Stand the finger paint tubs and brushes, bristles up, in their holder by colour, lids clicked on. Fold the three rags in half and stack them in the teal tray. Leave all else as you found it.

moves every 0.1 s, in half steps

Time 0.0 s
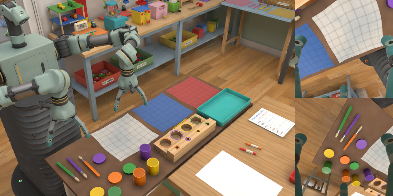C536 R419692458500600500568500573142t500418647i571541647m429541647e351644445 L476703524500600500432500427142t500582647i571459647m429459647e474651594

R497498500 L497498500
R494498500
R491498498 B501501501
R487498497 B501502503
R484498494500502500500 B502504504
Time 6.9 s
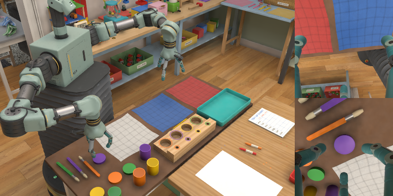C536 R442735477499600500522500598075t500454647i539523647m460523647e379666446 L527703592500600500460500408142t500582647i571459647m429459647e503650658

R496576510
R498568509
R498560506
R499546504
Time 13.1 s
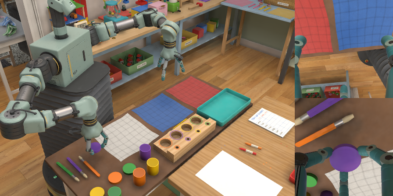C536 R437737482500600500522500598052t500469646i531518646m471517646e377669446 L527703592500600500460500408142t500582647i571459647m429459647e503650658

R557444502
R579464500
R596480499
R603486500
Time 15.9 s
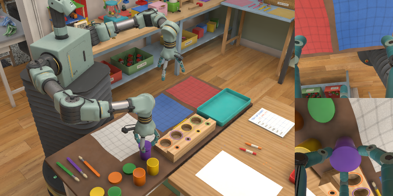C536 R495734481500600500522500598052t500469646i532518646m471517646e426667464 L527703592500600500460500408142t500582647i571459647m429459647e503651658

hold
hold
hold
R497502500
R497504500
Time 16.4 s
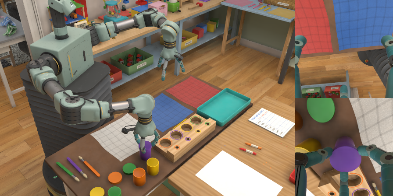C536 R495734481500600500522500598052t500469646i532518646m471517646e427667464 L527703592500600500460500408142t500582647i571459647m429459647e503651658

R497508500
R497508500
R497508500
R499508502
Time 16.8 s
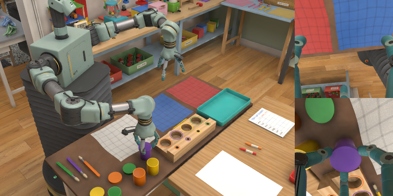C536 R495736481500600500522500598052t500469646i532518646m471517646e427668464 L527703592500600500460500408142t500582647i571459647m429459647e503651658

R499508502
R499508502
R497508500
R497510500
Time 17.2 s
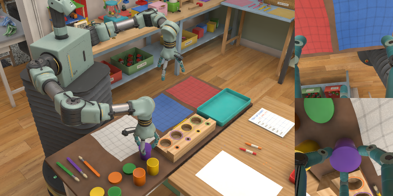C536 R495737481500600500522500598051t500469646i532518646m471517646e427669464 L527703592500600500460500408142t500582647i571459647m429459647e503651658

R497514500
R497516500
Ri468484485m529484486
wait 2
R496508502t500523491i468483485
R496504502
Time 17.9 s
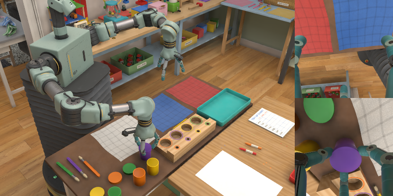C536 R495738481500600500522500598051t500469646i532519646m471517645e427670464 L527703592500600500460500408142t500582647i571459647m429459647e503651658

R496498502
R497494500
R497488500
R496484502
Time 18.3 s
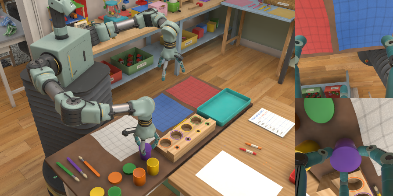C536 R495738481500600500522500598051t500469646i531519646m471517646e427669464 L527703592500600500460500408142t500582647i571459647m429459647e503651658

R497480503
R497480503
hold
hold
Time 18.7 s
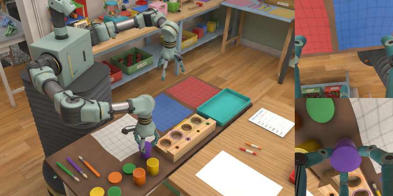C536 R495735481500600500522500598051t500469646i531519646m471517646e427668464 L527703592500600500460500408142t500582647i571459647m429459647e503651658

hold
R497480500
R497464500m530485485
R497448500
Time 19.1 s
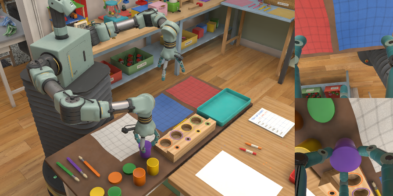C536 R495733481500600500522500598051t500469646i531519646m471517646e426666464 L527703592500600500460500408142t500582647i571459647m429459647e503651658

R499442502
R499446502
R499454502
R497472500
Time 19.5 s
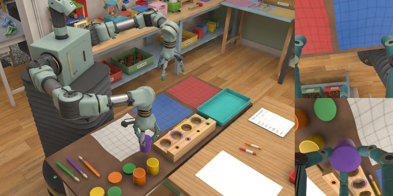C536 R495725481500600500522500598051t500469646i531519646m471517646e426661464 L527703592500600500460500408142t500582647i571459647m429459647e503651658

hold
R497494500
hold
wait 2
B501501500
